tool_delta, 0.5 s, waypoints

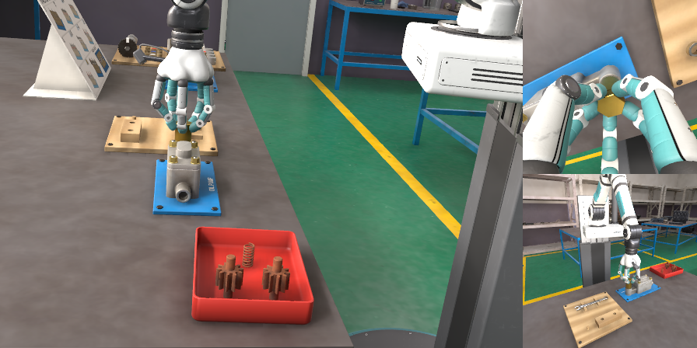R -120 340 1157, 0 100 0, 95 0 31, 24, tips 0 -20 145, 19 -9 146, 12 18 146, -11 16 146, -18 -5 146. Camera 441, 3 35 94, 100 -9 0

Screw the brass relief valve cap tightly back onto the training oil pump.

R500500499500500508489t500499499i500500500m500500500r500500499l500500500
